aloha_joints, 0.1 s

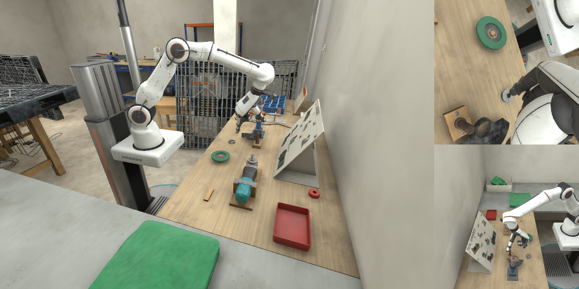R joints -21 31 80 -24 106 130, 576 245 124, 17 38 -91, -84 -43 -33, 99, tips 21 -15 175, 21 147 177, 9 62 105, -14 57 93, -30 55 84. Torso joints 437. Base. Camera 721 -778 590, -28 82 -50, 95 31 -2
[-0.369, 0.549, 1.401, -0.414, 1.857, 2.277, 0.72, 0.021, -0.015, 0.175, 0.021, 0.147, 0.177, 0.009, 0.062, 0.105, -0.014, 0.057, 0.093, -0.030, 0.055, 0.084, 0.437, 0.000, 0.000, 0.000]

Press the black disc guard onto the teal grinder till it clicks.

[-0.386, 0.612, 1.327, -0.417, 1.939, 2.405, 0.72, 0.021, -0.015, 0.175, 0.021, 0.149, 0.176, 0.009, 0.062, 0.106, -0.014, 0.057, 0.094, -0.030, 0.055, 0.084, 0.437, 0.000, 0.000, 0.000]
